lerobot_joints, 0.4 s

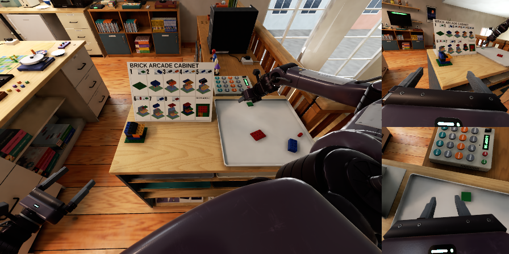R joints 100 88 -119 80 -40 1 -84, 510 -619 74, 51 -11 -85, -21 -98 0, 46. L joints 66 86 -113 117 21 23 -118, 461 198 130, 60 -78 -19, -79 -61 0, 110. Torso joints 770. Base. Head -31 51. Camera 119 -40 615, 54 -32 -78, -51 -86 0
{"right_j1.pos": 100.3, "right_j2.pos": 88.4, "right_j3.pos": -119.1, "right_j4.pos": 80.1, "right_j5.pos": -39.7, "right_j6.pos": 0.6, "right_j7.pos": -84.3, "right_grip.pos": 42, "left_j1.pos": 65.9, "left_j2.pos": 86.2, "left_j3.pos": -113.2, "left_j4.pos": 116.9, "left_j5.pos": 21.3, "left_j6.pos": 22.7, "left_j7.pos": -118.3, "left_grip.pos": 100, "t1.pos": 769.8, "forward.pos": 0.0, "left.pos": 0.0, "turn_left.pos": 0.0, "pan.pos": -30.6, "tilt.pos": 51.1}

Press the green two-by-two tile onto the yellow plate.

{"right_j1.pos": 94.1, "right_j2.pos": 84.5, "right_j3.pos": -120.2, "right_j4.pos": 68.2, "right_j5.pos": -31.0, "right_j6.pos": 4.8, "right_j7.pos": -79.7, "right_grip.pos": 42, "left_j1.pos": 65.9, "left_j2.pos": 86.2, "left_j3.pos": -113.2, "left_j4.pos": 116.9, "left_j5.pos": 21.4, "left_j6.pos": 22.7, "left_j7.pos": -118.3, "left_grip.pos": 100, "t1.pos": 769.7, "forward.pos": 0.0, "left.pos": 0.0, "turn_left.pos": 0.0, "pan.pos": -30.5, "tilt.pos": 51.1}
